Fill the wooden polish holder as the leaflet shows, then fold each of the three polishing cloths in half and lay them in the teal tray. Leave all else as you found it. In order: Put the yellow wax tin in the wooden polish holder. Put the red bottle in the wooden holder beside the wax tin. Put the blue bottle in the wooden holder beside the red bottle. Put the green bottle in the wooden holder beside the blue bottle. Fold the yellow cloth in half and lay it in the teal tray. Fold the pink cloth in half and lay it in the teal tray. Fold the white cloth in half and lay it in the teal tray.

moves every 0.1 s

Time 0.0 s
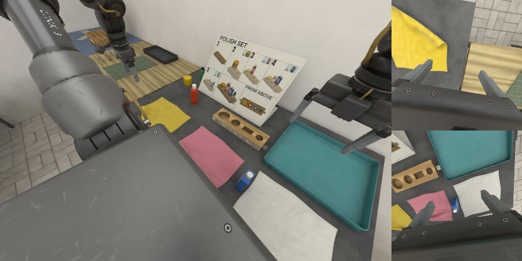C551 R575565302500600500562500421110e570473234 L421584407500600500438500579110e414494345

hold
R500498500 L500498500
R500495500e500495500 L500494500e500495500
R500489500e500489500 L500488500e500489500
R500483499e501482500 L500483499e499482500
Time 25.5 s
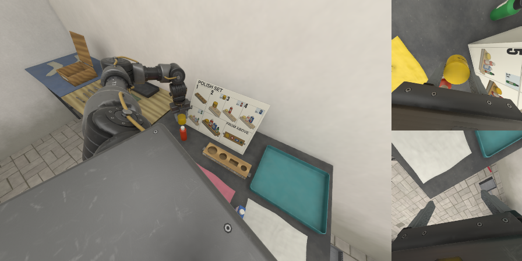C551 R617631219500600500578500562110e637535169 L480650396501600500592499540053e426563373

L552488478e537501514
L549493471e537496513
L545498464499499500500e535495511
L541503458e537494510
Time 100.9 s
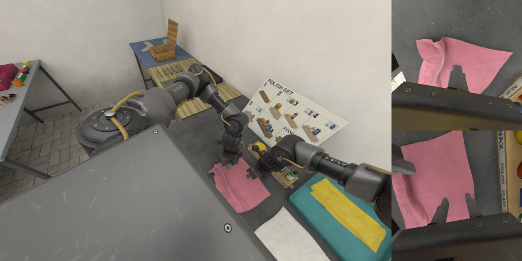C551 R572667314495599510589500545040e599565261 L544668323508598484589500545000e500571372

R504523513502500500500 L501518498
R502519506 L500514499
R501515502501500500500 L500510499
R500510501 L500506499
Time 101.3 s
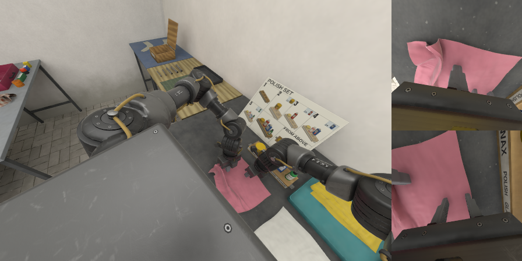C551 R573675318495599511589500545040e595571262 L544674322509598483589500545000e500575371

R500505501 L500503500
L500502500
hold
hold
L500500500
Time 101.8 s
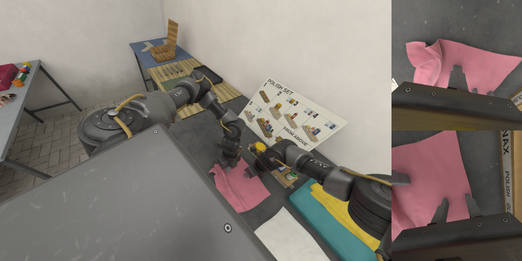C550 R573675318495599511589499545040e595572263 L544675323509598484589499545000e500576371

L498500500499500500500
L491500499
L483500498
L475500497
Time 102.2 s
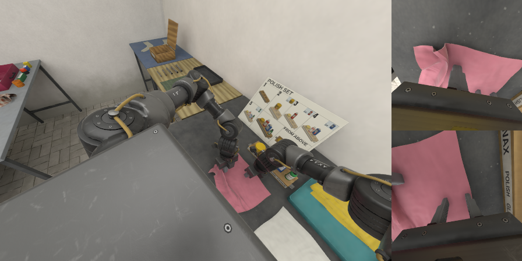C550 R573675318495599511590500545040e595572263 L540675322509598483589500545000e498576372

L470500497
L466500496e479499507
L464500496e477499507
L463500496
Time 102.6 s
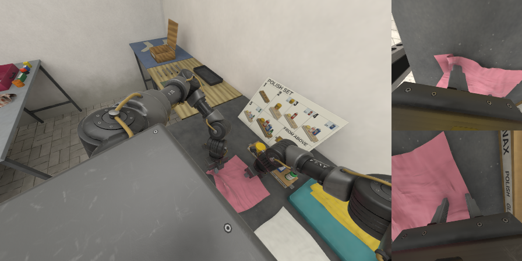C550 R573676318495599511590500545040e595572263 L526675320509598483589499545000e489576375

L462501496
L462501496
R500501501 L464499496
R500495501 L471486497
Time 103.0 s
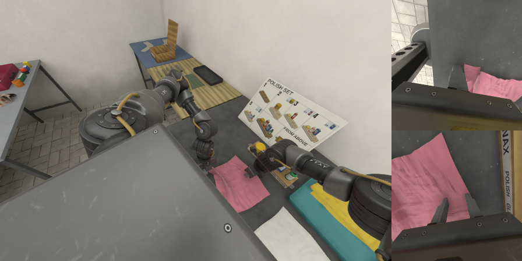C551 R573675318495599511590500545040e595572262 L512674318509598483589500545000e477578377

R499488498500500500503 L482474499500501501518
R496483488499500500500e513491493 L508473506503500502500
R492484474498500499507e518494489 L534482513506500504535
R489490462497500499500 L552491518508500505500
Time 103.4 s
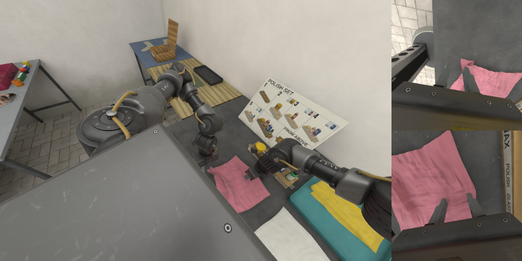C551 R571669312496599510590499545047e600569260 L517665321506599488590500545036e482571378

R487496455496500499503 L557497519509500505522e562484486
R484500451495500499500 L553500518509500504500e556487483
R482500452495500498503 L544502516507500503504
R484500455495500498500 L529507511505500502500
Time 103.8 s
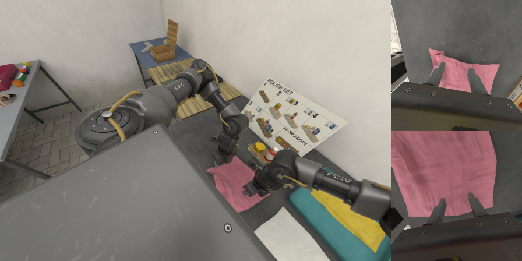C551 R564669293498600504590500544053e605570255 L536666329500600498589501545054e502566372

R487500462496500498500 L515510506
R491501473497500499500 L506509502
R494501483 L503505501
R497500491498500500500
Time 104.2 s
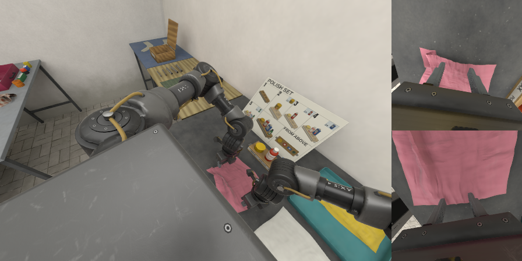C551 R561669283499600501590500544053e607571253 L539669329500600499589500545054e506568370

R499500495
L500500500
R499500499
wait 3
R501500509500499500497 L494500498500500500485
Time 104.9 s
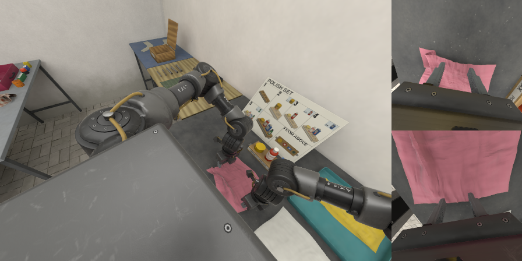C551 R561669282500600500590501544053e606571254 L539669330500600499589500545054e506568370

R503500518500498500490 L488500496500499500460
R506499531500498500500 L479500493500498500460
R507499541500497500487e483492516 L473499491500496500460
R508499549500497499500 L468499489500496500468
